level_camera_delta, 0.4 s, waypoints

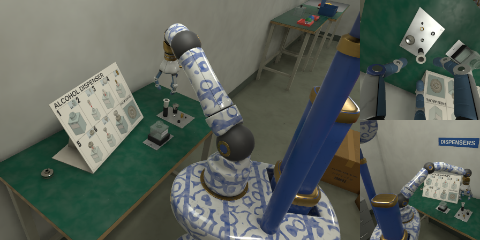R 6 628 1153, 0 100 0, -50 0 -87, 63, tips 0 -39 147, 34 20 147, -34 20 147. Base. Camera 792, 6 57 82, 99 -10 0

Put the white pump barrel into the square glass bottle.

R495557498500500500479t500510500i492495500m508495500 B500500500
